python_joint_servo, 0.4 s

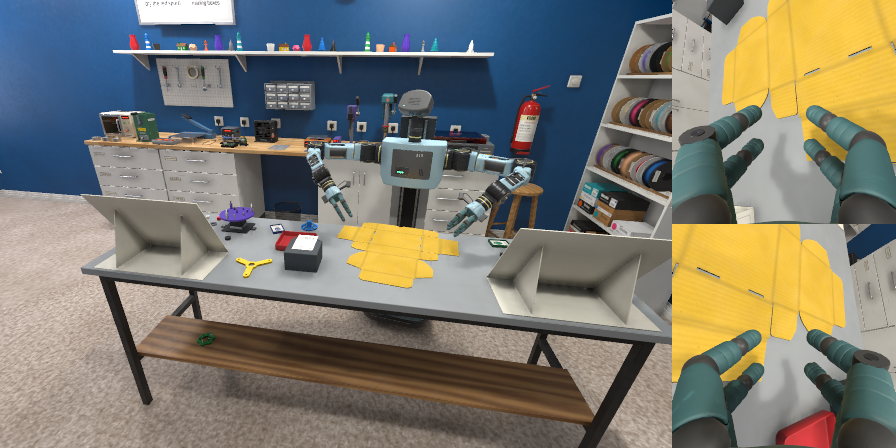R joints 100 74 -106 105 123 -40 -5, 540 -221 102, 42 65 -64, 80 8 60, 41, tips 19 -28 132, 19 29 131, -19 28 131, -19 -28 131. L joints 92 75 -96 106 118 -42 0, 537 218 103, 42 -64 -64, -80 7 -60, 40, tips 19 28 131, 19 -28 131, -19 -28 131, -19 28 131. Torso joints 543. Base. Camera 1760 104 637, -87 -26 -42, -30 96 2
right.servo_j([1.747, 1.292, -1.856, 1.831, 2.151, -0.704, -0.081])
right.gripper.move(0.041)
right.move_thumb(0.019, -0.028, 0.132)
right.move_index(0.019, 0.029, 0.131)
right.move_middle(-0.019, 0.028, 0.131)
right.move_ring(-0.019, -0.028, 0.131)
left.servo_j([1.599, 1.307, -1.683, 1.858, 2.059, -0.725, 0.001])
left.gripper.move(0.040)
left.move_thumb(0.019, 0.028, 0.131)
left.move_index(0.019, -0.028, 0.131)
left.move_middle(-0.019, -0.028, 0.131)
left.move_ring(-0.019, 0.028, 0.131)
torso.move(0.543)
base.move(0.000, 0.000, 0.000)

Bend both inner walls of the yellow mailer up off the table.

right.servo_j([1.684, 1.227, -1.727, 1.636, 2.330, -1.082, -0.836])
right.move_thumb(0.019, -0.028, 0.131)
right.move_index(0.019, 0.028, 0.131)
left.servo_j([1.593, 1.252, -1.611, 1.684, 2.264, -1.075, -0.764])
left.gripper.move(0.039)
